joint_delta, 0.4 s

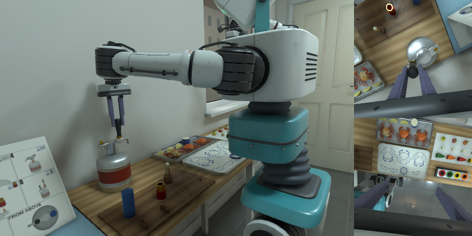R joints 166 62 -129 100 -53 115 -146, 329 -370 482, 0 0 -100, 0 -100 0, 128. L joints 98 26 -91 60 -85 96 -164, 592 205 264, 0 0 -100, 32 95 0, 27. Torso joints 404. Base. Camera -166 671 441, 65 -73 -20, -75 -66 -6

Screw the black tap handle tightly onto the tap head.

L500500500499500500494512 B500500500
